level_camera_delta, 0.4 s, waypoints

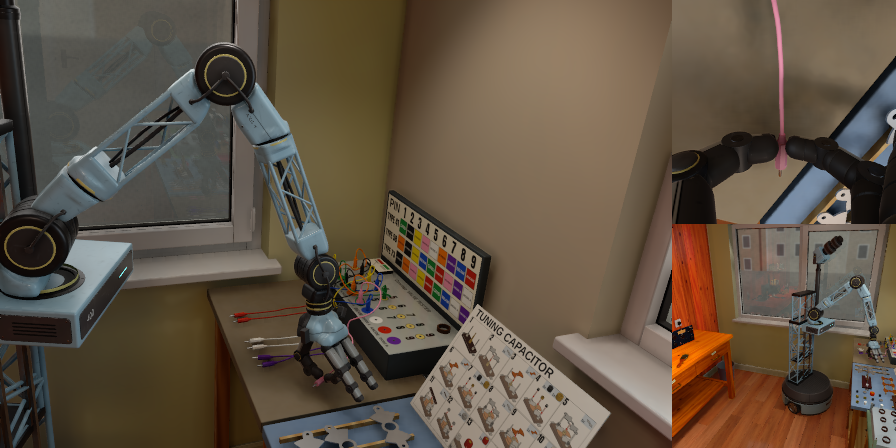R 38 837 1176, 14 99 -10, 80 -17 -58, 6, tips 0 -17 157, 30 117 164, 0 12 160, -30 118 163. Base. Camera 1631, 3 35 94, 100 -8 0

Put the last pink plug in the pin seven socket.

R500486500500500500494t500502499i500503497m500495498r500501499 B500500500
